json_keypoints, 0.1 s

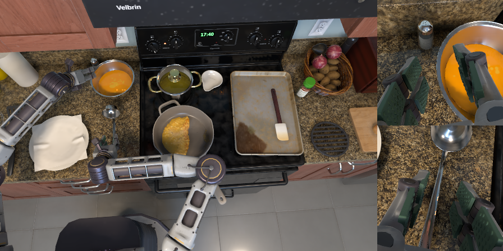R 549 -29 78, 73 4 -68, 7 -100 1, 40. L 860 76 146, 67 -21 -71, 1 -96 30, 46. Camera 148 -328 1179, 38 -4 -92, -7 -100 2
{"right": {"points": [461.5, -33.8, 159.7, 547.1, 0.7, 77.4, 551.2, -58.7, 78.2]}, "left": {"points": [780.3, 101.9, 232.2, 860.6, 44.9, 156.2, 859.9, 107.6, 136.7]}}

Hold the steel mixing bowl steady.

{"right": {"points": [458.7, -34.8, 125.5, 544.5, 0.9, 44.0, 549.1, -58.5, 44.6]}, "left": {"points": [787.0, 100.0, 211.0, 867.8, 43.1, 135.3, 867.0, 105.8, 115.9]}}
